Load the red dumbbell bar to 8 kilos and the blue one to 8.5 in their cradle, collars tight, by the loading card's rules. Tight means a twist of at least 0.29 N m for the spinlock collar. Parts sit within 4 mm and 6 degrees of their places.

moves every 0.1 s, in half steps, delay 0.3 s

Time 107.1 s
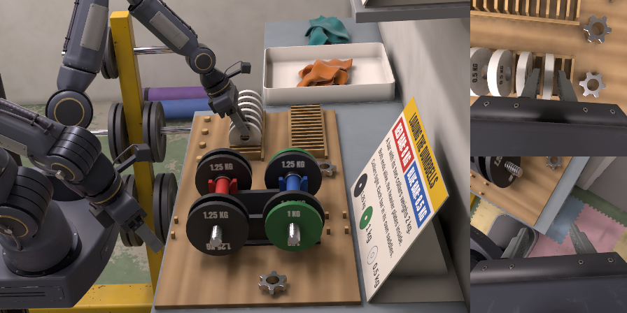C529 R450697534537590523553500415069e358618542 L493734703544590498495500400029e417622700

hold
hold
hold
hold
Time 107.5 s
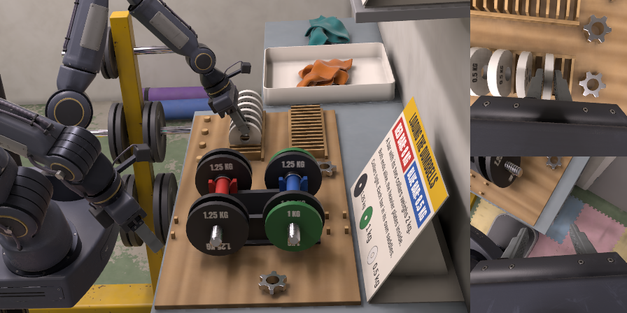C529 R450697534537590523553500415069e358618542 L493734703544590498495500400013e417622700

hold
L497468499
L500434496
L513414485
L521426465
L544456436
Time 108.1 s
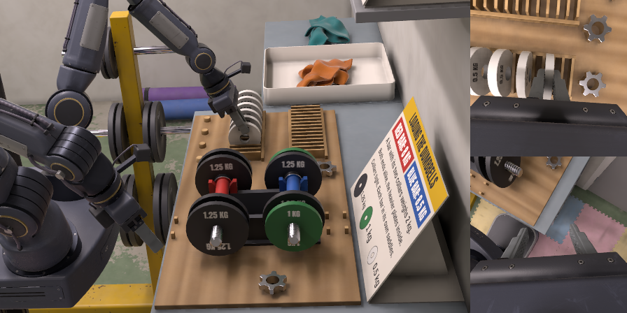C529 R450697534537590523553500415069e358618542 L493734703543590498495500400013e416622699

L563486411
L574504397
L576504392
L570504397
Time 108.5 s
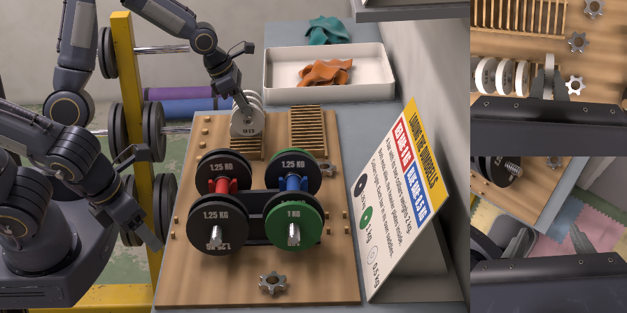C529 R450697534537590523553500415069e358618542 L498718696543590498495500400013e411618695

L567504400
L552508415
L535514427
L517518445
